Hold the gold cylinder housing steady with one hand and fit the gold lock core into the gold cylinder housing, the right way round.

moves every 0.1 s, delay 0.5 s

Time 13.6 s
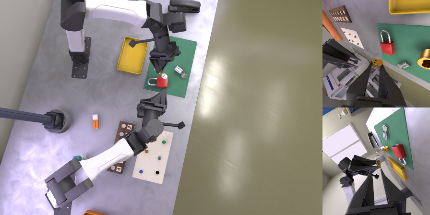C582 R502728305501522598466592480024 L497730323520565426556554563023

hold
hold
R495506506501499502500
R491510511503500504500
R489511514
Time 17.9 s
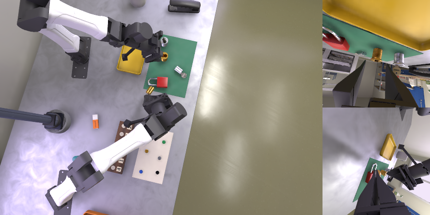C582 R483738300481558579469420551002 L498742346576565499502500600054

R501487496481528539500
R502488496481527536500
R502489496482525532500
R503491496485521527500
R502493497489515520500
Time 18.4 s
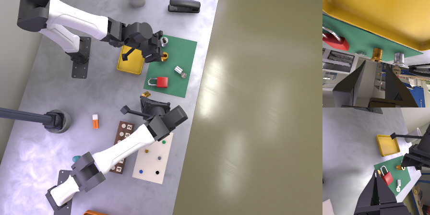C582 R479733298473565571540441570002 L498742346576565499502500600054

R502495499494510512500
R501497500497505506500
hold
hold
R502497500
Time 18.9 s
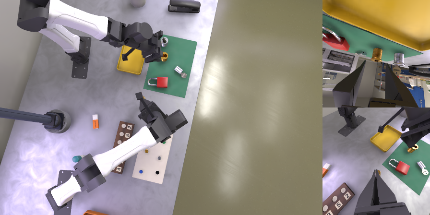C582 R480729296464568563583492555002 L498742346576565499502500600054

hold
hold
hold
L507504499500499499500
L514507499
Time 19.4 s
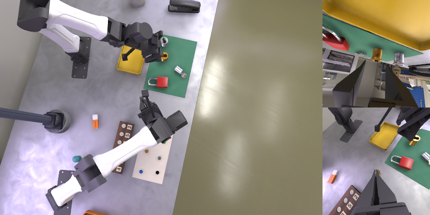C582 R480729295462569562587504549002 L498742346576565499502500600054

L518511500501499499500
L518512500
L514509500
L509505500
L505501500500500499500
hold
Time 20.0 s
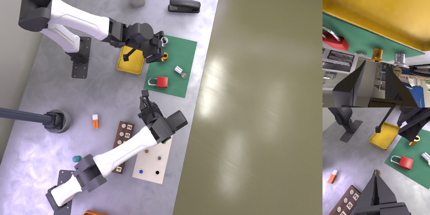C582 R480728295462569562587504549002 L500743346576564499502500600054

hold
L502500499500500500460
L502500500500500500460
L502500501500500499460
L502500499500500499466
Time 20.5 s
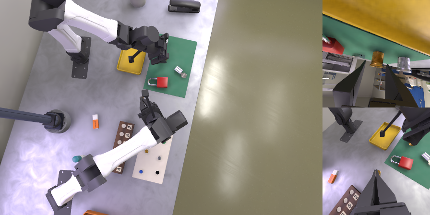C582 R480728295462569562587504549002 L504747347577564500501499600054

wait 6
R500497501503501501500 L500491497500502499500
R499497503506501501500 L497483494500505499500
R497497504508500502500 L494476489500509499500
R497496504510500502500 L492472483500514497500
R495494506511500502500 L486478472500523497500
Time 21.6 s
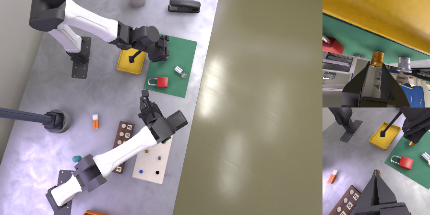C582 R480728295462569562587504549002 L505747346577564500501499600034

R493494507512500502500 L478486462500532497500
R493495508512500503500 L470493454500539497500
R492496509512499503500 L465495450499542497500
R492496509511499503500 L465493447499543497500
R492494508509499502500 L468490447499543496500
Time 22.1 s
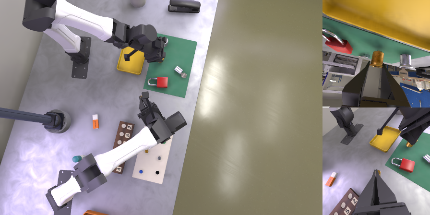C582 R479730297460563567587503549002 L500743342574567491513499599034

R493494508507500501500 L467493448499543497500
R494495508506500501500 L467496452499541498500
R495495508 L474502461499533498500
R496495508 L482508472499523498500
R496494508 L491512483499513498500
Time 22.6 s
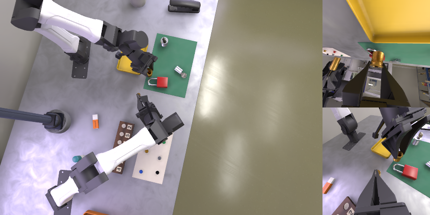C582 R476731300457551575587500550002 L486741322557566451565499576034

R496490510 L494513486
R496487512 L494512489
R496483514 L494509490
L494505490
R496479514 L494504490
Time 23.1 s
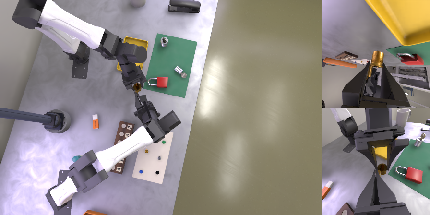C582 R474733302457548576587502549002 L474744307529567432592498538034

L494504490
hold
hold
hold
hold
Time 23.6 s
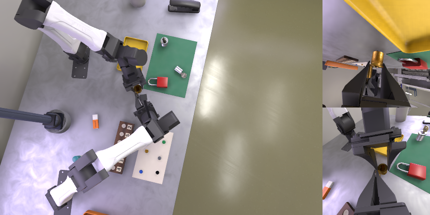C582 R473735302457551574588505547002 L474748307529567432593497536034

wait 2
R499485503506499498500 L497504496496502502500
R502490494503500500500 L499504500496500502500
R505488493504499499500 L499504502496499502500
R507483496506498499500
R507482506508496498500
R504487514508496498500 L498504500499500502500
R501494518507497499500
R498498520505497499500
R497499518
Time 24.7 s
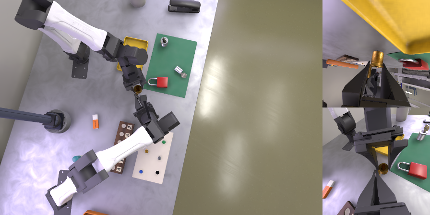C582 R473735300457551574588506547002 L475748307529565430593498537034

R497497513504498500500
hold
hold
hold
R500496502502500500500
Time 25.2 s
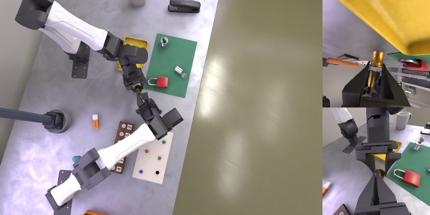C582 R475732305455547576586499551002 L475748307529564429593499537034

hold
R500496502
hold
hold
R500506498500500501500
R501516495498501503500
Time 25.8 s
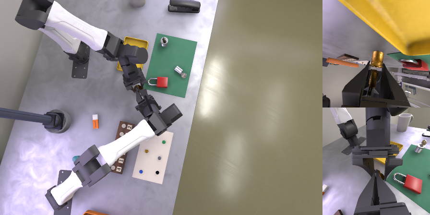C582 R474732308454546576585498553002 L475748307529564429593499537034

R500523493496501503500
R502523492495502503500
R502524490492502503500
R503524488489502503500
R502524489484502501500
R502525492477501499500
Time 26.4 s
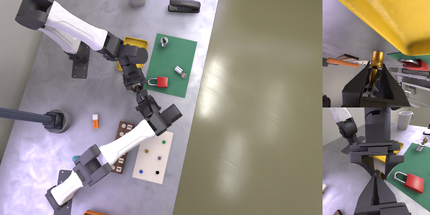C582 R475734307454546576585499552002 L475748307529564429593499537034

R501526494473499497500
R499526496472498496500
R497526497474501496500
R496527498476503496500
R496528499482502497500
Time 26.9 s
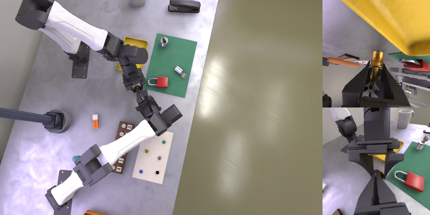C582 R475735307455549574585500552002 L475748306528563428593500536034

R497525498487499498500
R497522496491498500500
hold
R499522495
hold
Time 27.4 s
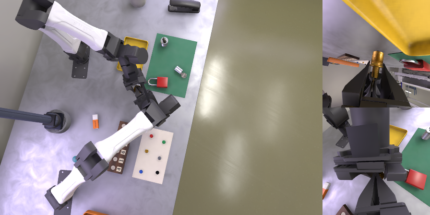C582 R473737310458569559586508551002 L475748306528563428593500536034

hold
R498527493491500500500
R498532490490500501500
R498537489489500501500
R496541489488499501500
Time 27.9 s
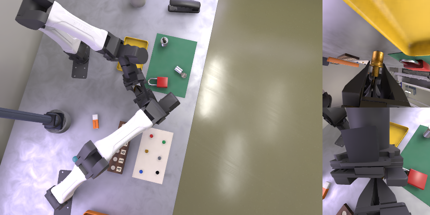C582 R473738310458570557585509551002 L475748306528563428593500537034

R496547488487499501500
R496555485485500502500
R494567481482500503500
R491578477479499504500
R488584473476499505500
R486590469473499505500
R485592469471499505500
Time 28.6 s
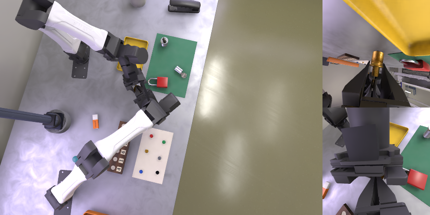C582 R473738310458570558585509552002 L475748306528563428593500537034

hold
hold
hold
hold
hold
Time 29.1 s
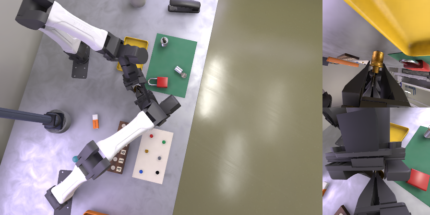C582 R473740309457567560585508552002 L475748306528563428593500537034

R494541482485500502500
R500507493497500499500
R501493499501500498500
R500487501502500498500
R501487501502500497500
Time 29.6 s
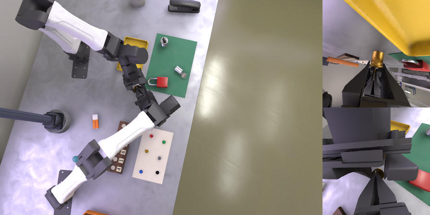C582 R473744309456568559585509552002 L475748306528563428593500537034

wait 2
R500492501501500499510
R501494499501500500509 L499504502501500501521
R506485492502500498500
R510474487502500495500 L498502503
R515464481503498491500 L497492507500500499500
R516459478504497486500 L495480513
R516456477504495482500 L494467519499500498500
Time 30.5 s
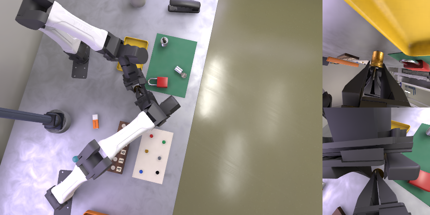C582 R473742309457566561585508552011 L475748306529563428593500537035

R514456479504495480500 L493459523
R510467486504496484500 L492455525
R504481492502498491500 L491456525
L493468517
L495482509
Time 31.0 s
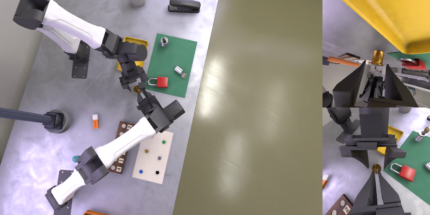C582 R478731303462569562584497554011 L473745309528564428593500537055

L498493503
L500497501500500499500
hold
hold
hold
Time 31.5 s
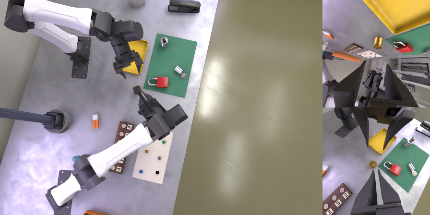C582 R481722299471571564580482557011 L470729319529563428593499537055

hold
hold
hold
hold
hold
